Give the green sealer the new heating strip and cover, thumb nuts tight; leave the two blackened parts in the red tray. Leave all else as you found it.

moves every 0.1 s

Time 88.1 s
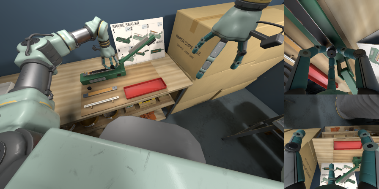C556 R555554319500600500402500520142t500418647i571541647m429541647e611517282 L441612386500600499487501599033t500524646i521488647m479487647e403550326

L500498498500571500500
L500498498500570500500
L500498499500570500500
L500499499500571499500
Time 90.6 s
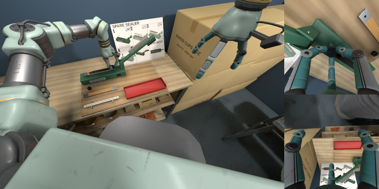C556 R555554319500600500402500520142t500418647i571541647m429541647e611517282 L441612386500600500499500400026t500520647i518490647m482490647e404540326

Lt500495500i495502500m505502500
Lt500501500i499500500m505502500
Lt500499499i498501499m502501499
Lt500490495i487508493m512507493
Lt500482491i477513486m521512486
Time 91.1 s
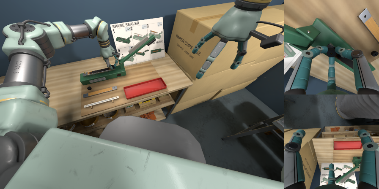C556 R555554319500600500402500520142t500418647i571541647m429541647e611517282 L441612385500600500499500400021t500518646i517491646m484491646e404540326

L500499498500499500500t500483492i478512487
L500498498500495500500m520511488
L500498498500476500500e502506501
L501498499500454500500t500484492i478513487m521511488
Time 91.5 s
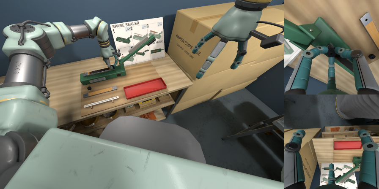C556 R555553319500600500402500520142t500418647i571541647m429541647e611517282 L441612385500600500515500401020t500517646i517491646m485491646e404541326

L501498499500437500500t500483492i477513486m521512487
L500498499501431500500m521514487
L500498499501429500500t500482491i476511485m521514486
L500498499500429500500t500480489i473513483m523515484
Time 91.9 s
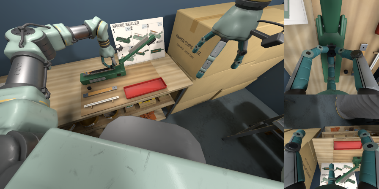C556 R555553319500600500402500520142t500418647i571541647m429541647e611517282 L441611385500600500583500444019t500518646i517492646m486491646e403543326

L500498499500429500500t500478488i471514480m525516482
L500498499500429500500
L500498499500429501500i471513481
L500498499500430500500m525517482
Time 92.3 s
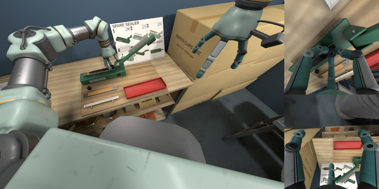C556 R555553319500600500402500520142t500418647i571541647m429541647e611517282 L441611385500600500597500526019t500517646i516492646m486491646e403545326

L500498499500430500500
L499498499500429500500e502512502
L500498499500429500500
L500498498500429500500
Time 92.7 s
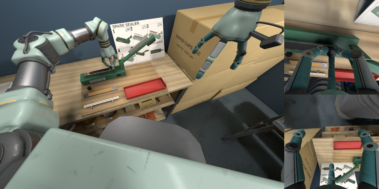C556 R555554319500600500402500520142t500418647i571541647m429541647e611517282 L441612385500600500544500590019t500517646i516491646m485491646e403549325

L500498498500429500500
L500498498500429500500
L500498498499429500500
L500498498499429500500
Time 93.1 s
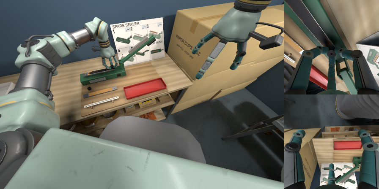C556 R555554319500600500402500520142t500418647i571541647m429541647e611517282 L441612385500600500461500592019t500517646i516491646m485491646e402552325

L500498498499430500500
L500498498500430500500
L500498498500429500500
L500498498500429500500
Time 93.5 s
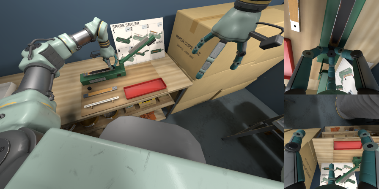C556 R555554319500600500402500520142t500418647i571541647m429541647e611517282 L441612385500600500405500531019t500517646i516491646m485491646e403555325

L500498498500429500500
L500498498500430500500
L500498498500429500500
L500498498500429500500e508515503
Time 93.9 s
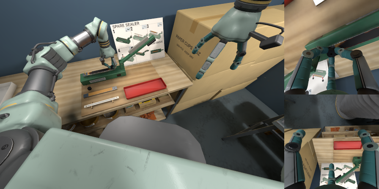C556 R555554319500600500402500520142t500418647i571541647m429541647e611517282 L441612385500600500409500459019t500517646i516491646m485491646e403559325

L500498498500429500500
L500498498500431500500
L500498499500439500500
L500498499500449500500
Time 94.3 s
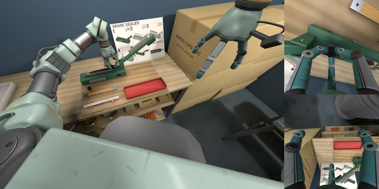C556 R555554319500600500402500520142t500418647i571541647m429541647e611517282 L441612385500600500476500403019t500517646i516491646m485491646e404563325

L500497499500456500500i471513481e510515501
L500498499500467500500
L500498499500481500500
hold
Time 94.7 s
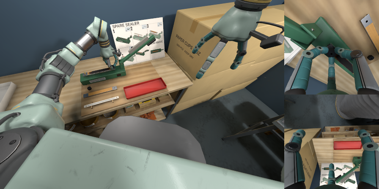C556 R555554319500600500402500520142t500418647i571541647m429541647e611517282 L441612385500600500512500401019t500517646i515491646m485491646e406567325

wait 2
Lt500484492i479510488m519512489
Lt500495498i493503497m506504497
Lt500501500i501500500m499500500
L500498499500504500500t500502500i502499500m498499500e504503500
L500498498500524500500t500503500i502498500m497499500e501496501
L501499498500546500500t500504500i502498500m496498500
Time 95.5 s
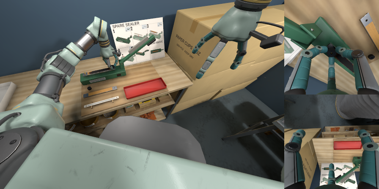C556 R555554319500600500402500520142t500418647i571541647m429541647e611517282 L441611385500600500505500400025t500520646i518490647m483490646e407568325

L500498498500563500500t500504500i503498500m496497500e495481501
L500498499500569500500m497498500
L500498499500570500500
L500499499500570499500t500501500
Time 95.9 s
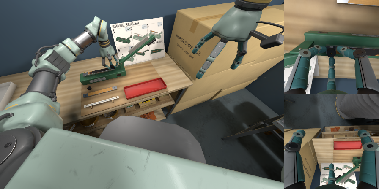C556 R555554319500600500402500520142t500418647i571541647m429541647e611517282 L441611386500600500432500426033t500524646i521488647m479488646e404561325

L501499498500570499500
L500498498500570500500
L500498498500571500500
L500498499500571500500
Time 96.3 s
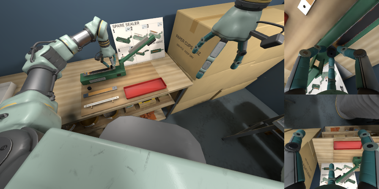C556 R555554319500600500402500520142t500418647i571541647m429541647e611517282 L441611385500600500400500503033t500525646i521488647m479488646e403557325

L500498499500571500500
L500499499501570500500
L500498498501570500500
L501499498500570500500
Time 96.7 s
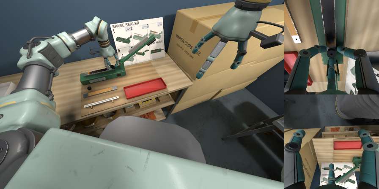C556 R555554319500600500402500520142t500418647i571541647m429541647e611517282 L441611386500600500436500577033t500525646i521488647m479488646e403553325

L501498498500571500500
L501499499500571500500
L500498499500571500500
L500498498500571500500
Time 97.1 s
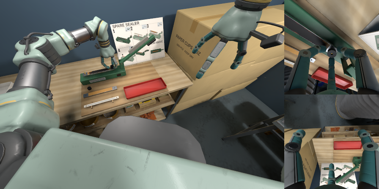C556 R555554319500600500402500520142t500418647i571541647m429541647e611517282 L441611385500600500517500599033t500525646i521488647m479488646e403549326

L500498498500571500500
L500498498500570500500
L500498499500570500500
L501499499500571500500
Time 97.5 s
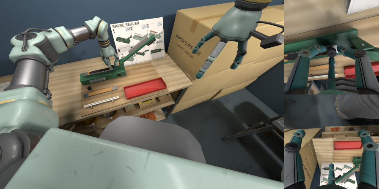C556 R555554319500600500402500520142t500418647i571541647m429541647e611517282 L441611385500600500585501552033t500525646i521488647m479488646e403546326

L501499499500571499500
L500499498500571499500
L500498499500570500500
L500498499501570500500
